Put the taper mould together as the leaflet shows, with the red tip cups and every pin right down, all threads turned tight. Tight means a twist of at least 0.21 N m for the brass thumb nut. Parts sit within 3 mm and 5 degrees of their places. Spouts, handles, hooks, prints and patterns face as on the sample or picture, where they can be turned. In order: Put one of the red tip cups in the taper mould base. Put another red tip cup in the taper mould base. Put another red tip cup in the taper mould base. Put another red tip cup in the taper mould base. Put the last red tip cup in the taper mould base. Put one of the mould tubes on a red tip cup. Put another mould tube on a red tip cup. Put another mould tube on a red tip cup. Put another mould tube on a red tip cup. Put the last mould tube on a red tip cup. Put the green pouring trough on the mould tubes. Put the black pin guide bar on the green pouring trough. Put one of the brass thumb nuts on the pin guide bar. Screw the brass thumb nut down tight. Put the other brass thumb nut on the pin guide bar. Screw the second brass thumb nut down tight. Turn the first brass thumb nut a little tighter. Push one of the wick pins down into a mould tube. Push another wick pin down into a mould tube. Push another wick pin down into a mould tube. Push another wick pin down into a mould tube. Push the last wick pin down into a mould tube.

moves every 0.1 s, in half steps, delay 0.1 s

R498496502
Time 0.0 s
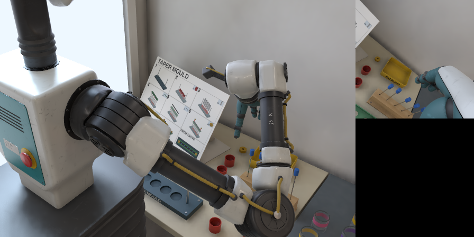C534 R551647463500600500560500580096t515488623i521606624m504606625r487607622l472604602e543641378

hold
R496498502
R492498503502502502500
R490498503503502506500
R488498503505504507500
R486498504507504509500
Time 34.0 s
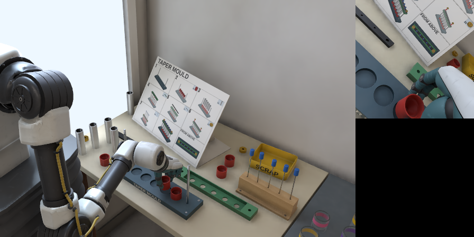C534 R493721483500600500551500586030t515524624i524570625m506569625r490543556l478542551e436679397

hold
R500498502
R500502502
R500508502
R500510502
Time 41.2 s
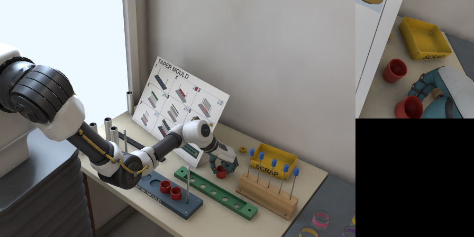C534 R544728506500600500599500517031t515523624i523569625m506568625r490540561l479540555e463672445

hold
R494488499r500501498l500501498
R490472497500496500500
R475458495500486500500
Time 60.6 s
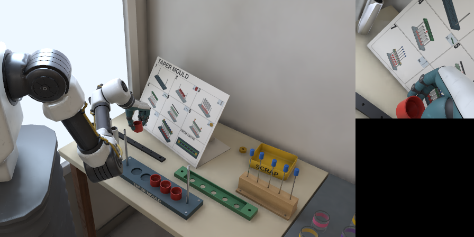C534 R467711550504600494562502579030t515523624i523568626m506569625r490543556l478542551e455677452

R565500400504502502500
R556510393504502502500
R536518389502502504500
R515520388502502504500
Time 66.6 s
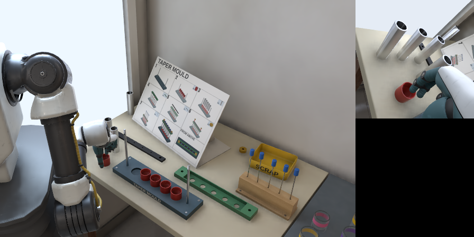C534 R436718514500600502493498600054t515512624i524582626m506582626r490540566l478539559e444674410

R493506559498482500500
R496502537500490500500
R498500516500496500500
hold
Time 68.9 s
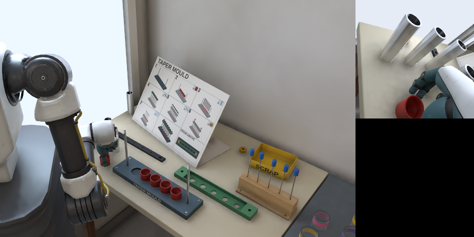C534 R436728522500600500483500599048t515516624i524578626m506579626r490540566l478539559e444677419

Rt500511500i500487500m500487500
Rt500510500i500494500m500494500
Rt500502499i499498499m500499499r500500499
Rt501507498i499496498m500498498r500500498l501500499
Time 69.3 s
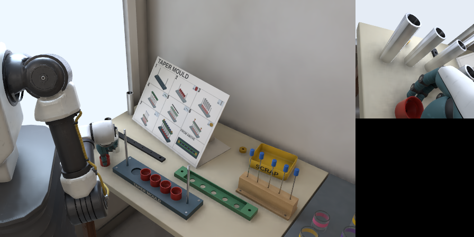C534 R436728522500600500483500599032t515522625i525569626m506569626r490540566l478539559e444677419

Rt501511497i499494498m500495498r500500497l501500497
Rt501512497m500495498r500500497
Rt501513498i499493499r500500497l501500497
Rr500500497
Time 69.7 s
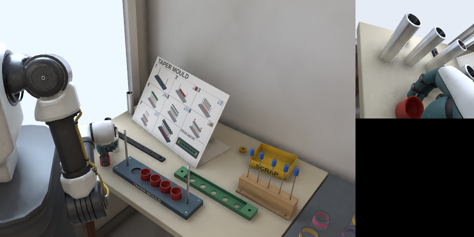C534 R436728522500600500483500599031t515523624i524569625m506569625r490540563l479539557e444677419

Rt501512498m500495499r500500497l500500498
Rr500500497l500500498
hold
Rr500501497l500501498
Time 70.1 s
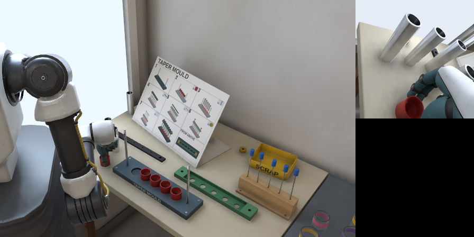C534 R436728522500600500483500599031t515523625i524569626m506569626r490540560l479540554e444677419

R498488496500502500500
R496470484502504502500
R500456462506510501500r499501499l500501499
R504454433510518501500
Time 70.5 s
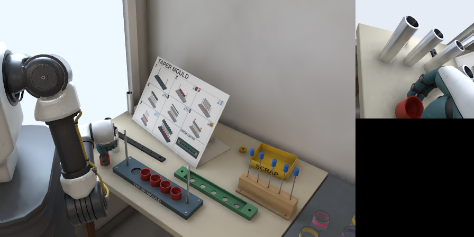C534 R436725520500600501485499599031t515523625i524569626m506569626r490541557l479541552e445676414

R515460416510522501500
R526470412510524499500r500501499l500501499
R543478421508524497500
R560488427504528498500
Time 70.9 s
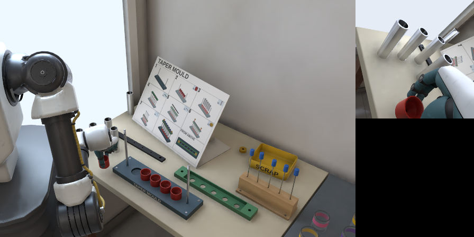C534 R440718505500600508499492600031t515523625i524569626m506569626r490542556l478542551e447665396

R570494440500530498500
R575502453498532500500
R566504474498532502500
R554504498498532502500
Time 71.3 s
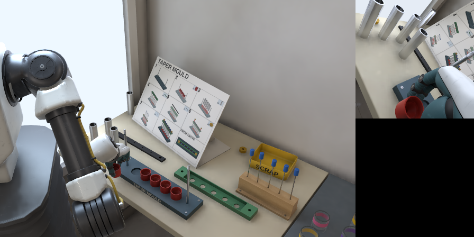C534 R453718493502600508518492598031t515523625i524569626m506569626r490542556l478542551e467651390

R540504520496532502500
R530502535496530504500
R527502543494526505500
R526500547492522503500
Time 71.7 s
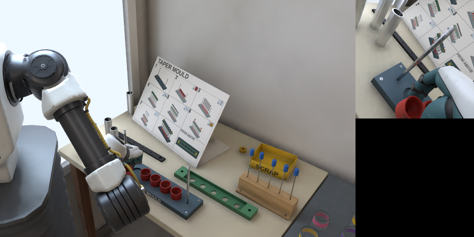C534 R461719497501600506538494592031t515523625i524569626m506569626r490542556l478542551e473653397

R523500544492520501500
R516500534492516501500
R511504523494510501500
R506506515
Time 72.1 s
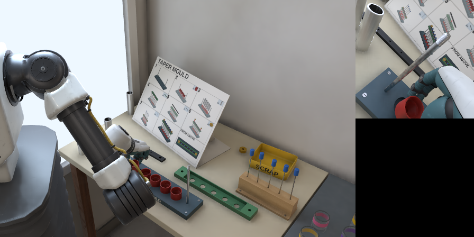C534 R466719504499600501549499587031t515523625i524569626m506569626r490542556l478542551e474658406

R503506508500502498500
R499504506500502498500
hold
hold
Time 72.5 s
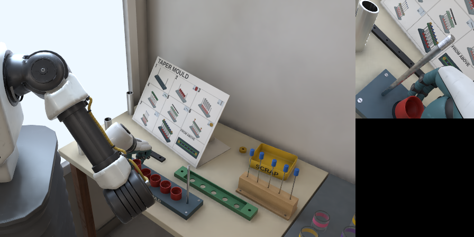C534 R467721506500600500550500586031t515523625i524569626m506569626r490542556l478542551e472659407

hold
hold
R500502502
R500508502
R500510502
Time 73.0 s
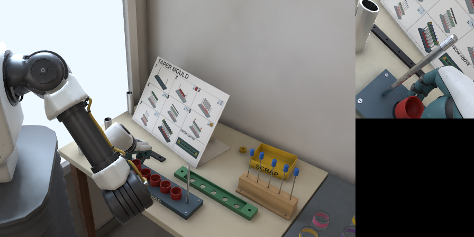C534 R467722506500600500550500586031t515523625i524569626m506569626r490542556l478542551e472660407

R496510502
R496510502
R498512502
R498510502
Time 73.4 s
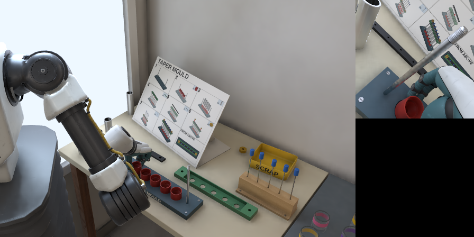C534 R467724506500600500550500586031t515523625i524569626m506569626r490542556l478542551e470661407

R498508502
hold
hold
hold
Rt502512497r500501500
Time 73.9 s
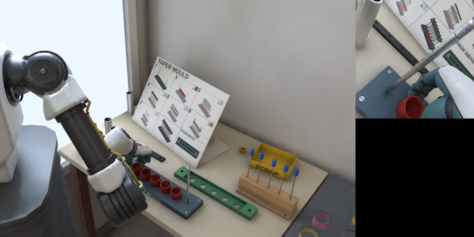C534 R467725506500600500550500586031t515523625i524569626m506569626r490542556l478542551e469662407

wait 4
Rt501508499i499495499m500496499
Rt500502500i500498500m500499500
R498496500t500499500i500501500m500501500
Rt500497500i500504500m500504500
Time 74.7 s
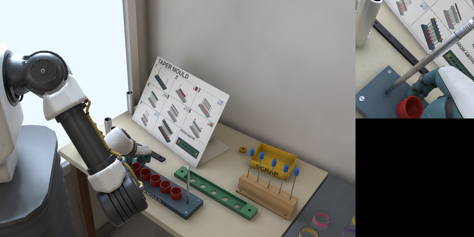C534 R467725506500600500550500586032t515522624i524569626m506569626r490543556l478542551e469662407

Rt500495500i500507500m500507500
Rt500493500i500508500m500508500r500498504l500500503
Rt500497500i500505500m500505500r500499504l501498505
Rr500499507l501497506
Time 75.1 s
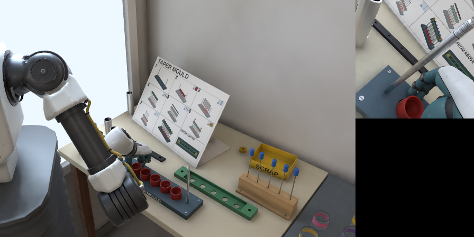C534 R467725506500600500550500586046t515516624i524577626m507577626r490542558l478542553e469661406

Rr500499505l500499503
Ri499499499r500499505l500500502
Rr500500502l500500502
Rr500500502
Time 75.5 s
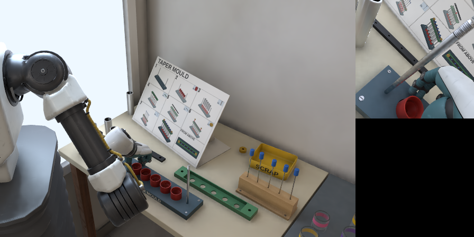C534 R467725506500600500550500586046t515516624i524577625m507578626r490540565l478540557e469661406

hold
hold
R498484502l501499501
R498460502
R499432506500496498500
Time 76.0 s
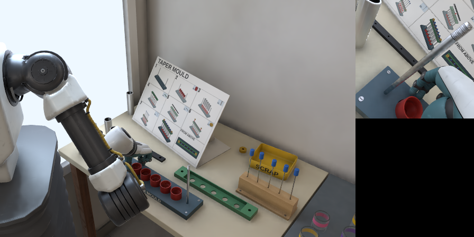C534 R467722506500600500550500586046t515516624i523577625m507578626r490540566l479539559e472660407

R501408510499490494500
R508414531497484492500
R519438560497482490500
R532466591497480490500
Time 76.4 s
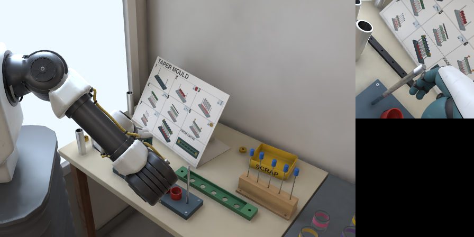C534 R469708511504600500542498591046t515516624i523577625m507578626r490540566l479539560e490647417

R540480606497482490500
R541484612499482490500
R537486613499482490500
R531488613499480490500
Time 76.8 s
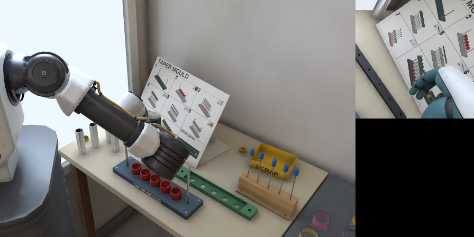C534 R478705532511599499531498595046t515516624i523577625m507578626r490540566l479539560e492650433

R523488612499480490500
R511488613499482490500
R499488613499482488500
R483488613499482488500
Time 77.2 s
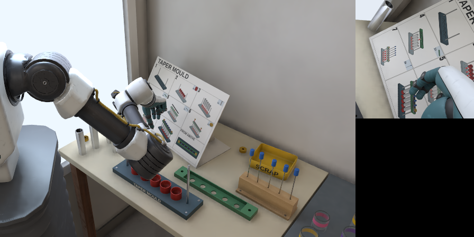C534 R481703553517599499519498598046t515516624i523577625m507578626r490540566l479539560e478664450

R470488610501480488500
R456488610501480490500
R448488607499482490500
R442488605499482490500
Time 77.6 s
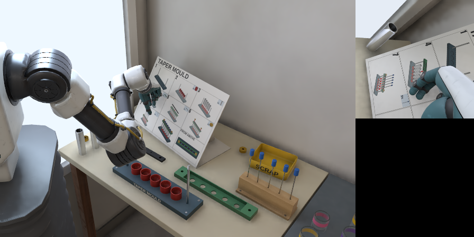C534 R475701574523597501506498600046t515516624i523577625m507578626r490540566l479539560e459670472

R437490604499482490500
R435494602499480490500
R431496598501480490500
R434500588501482490500
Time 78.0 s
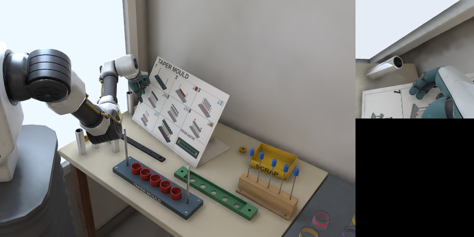C534 R463700594529596502493500600046t515516624i523577625m507578626r490540566l479539560e442665491

R440502575501486492500
R452500558499488494500
R464500540502492496500
R478498523502494496500
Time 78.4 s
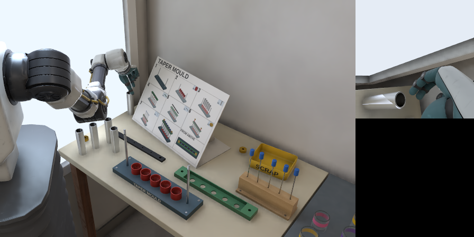C534 R453701607533594505485500599046t515516624i523577625m507578626r490540566l479539560e432657503

R491498507
hold
hold
hold
hold
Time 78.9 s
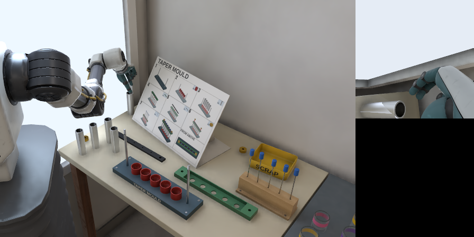C534 R452701609534594506483500599046t515516624i523577625m507578626r490540566l479539560e431656504

R498496496
R499494494
hold
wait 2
R498512496
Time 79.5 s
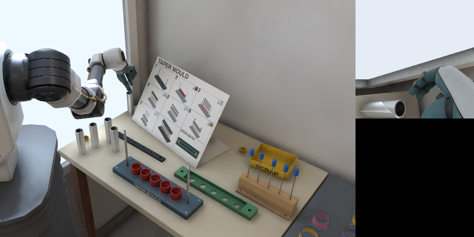C534 R452701608534594506483500599046t515516624i523577625m507578626r490540566l479539560e431656503

R496524496
R496534496
R498530498m500499499
R498526498t500507499i500498500m500496499r500500499l500500499
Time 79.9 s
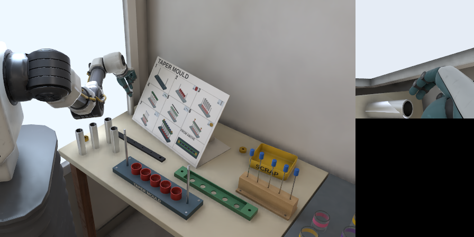C534 R452707608534594505483500599046t515516624i523577625m507578625r490540566l479539560e431656503

R498522496t500503500i500497500m500497500r500500499l500501500
R498512496t500509499i500496500m500496499l500500499
Rt500499500i500501500m499500500r500500501l500500501
Ri501500500m500500501
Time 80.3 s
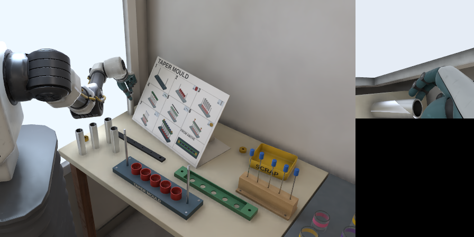C534 R452710608534594506483500599037t515522624i523575625m506574625r490540566l479539559e430656503

Rt500503501i500495501m500495501
Rt500510500i500489500m500488500
Rt500511500i500488500m500487499r500500499
Rt500502499i500497499m500498499
Rt501512497i499495499m500497498r500500498l500500498
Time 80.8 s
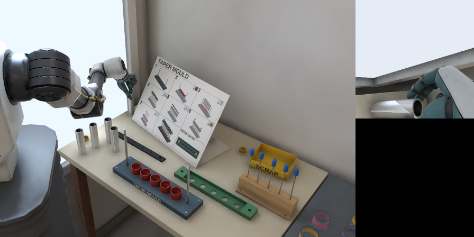C534 R452710608534594506483500599024t515526625i524566626m506565626r490540566l479539560e430656503

Rt502523492i498491497m500493496r500500497l501500497
Rt503527490i498487496m499489495r500500497
Rm499488495r500500497l501501497
Rt503525491i498484495m499486495r500500497
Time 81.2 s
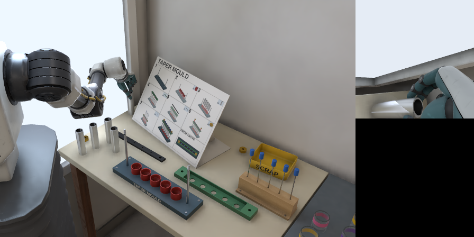C534 R452710608534594506483500599021t515530623i524567626m506565625r490540563l479539557e430656503

Rr500500497l500500498
Rm500487495r500500497l500500498
hold
R497488494500502502500r500501497l500501498
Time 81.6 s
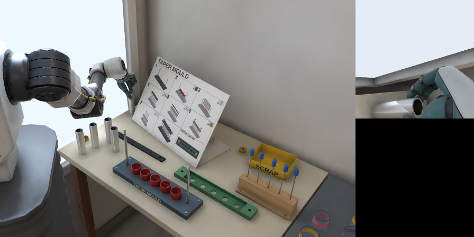C534 R452710608534594506483500599021t515529624i524566626m505564625r490540559l479540554e430656503

R495472489501504506500
R493460475501512512500
R489454455502520520500t502526491r499501499l500501498
R496456432503530524500
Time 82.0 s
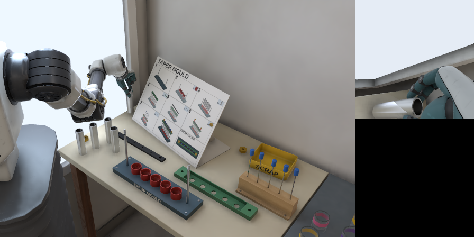C534 R451705604527596504491498600021t515529624i524566626m505564625r490541557l479541552e432660499

R512456414502534522500
R532460408500534518500m500488495r500501499
R540468411499532512500
R538476427499526508500
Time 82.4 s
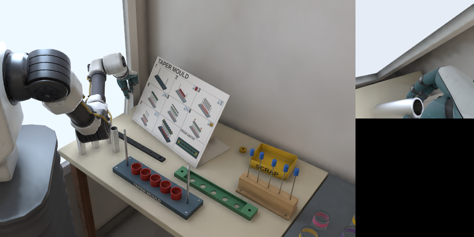C534 R455698587515599501512497599021t515529624i524566625m505564625r490542556l478541551e439669486

R530482446498518504500
R520486467498510502500
R508492485
hold
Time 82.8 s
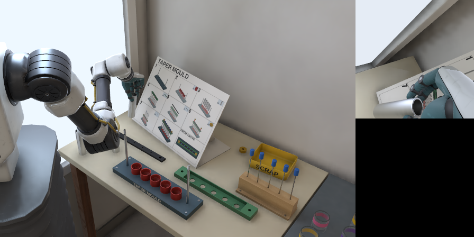C534 R459696580513599499521498598021t515529624i524566625m505564625r490542556l478541551e444672480

R498496498
hold
hold
B496498502
B488496505
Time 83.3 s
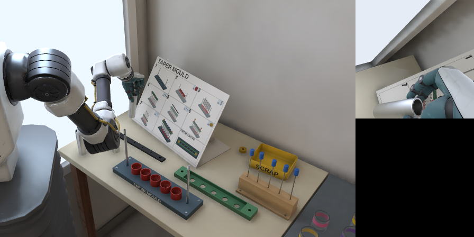C534 R459696580513599499521498598021t515529624i524566625m505564625r490542556l478541551e445672480

B478492509
B470489512
B462485516
B456483519
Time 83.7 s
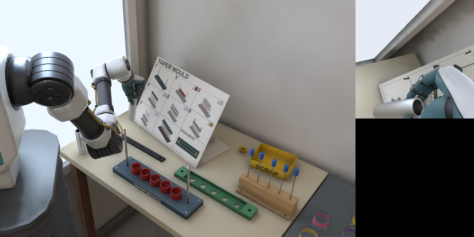C534 R460696572513599499517498598021t515529624i524566625m505564625r490542556l478541551e450672471

B451481521
B448480522
B445479523
B445478524
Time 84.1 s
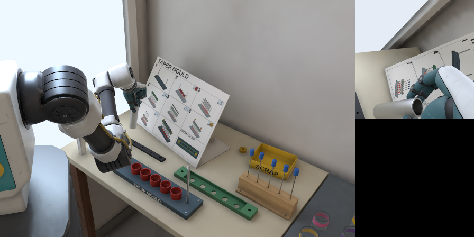C534 R463696557513599500511498599021t515529624i524566625m505564625r490542556l478541551e458672456

B445479523
B447479523
B452481521
B457483519
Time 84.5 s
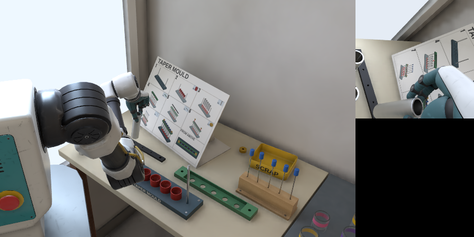C534 R467696541513599501504498600021t515529624i524566625m505564625r490542556l478541551e468671441

B463486515
B470489512
B479492509
B488496505
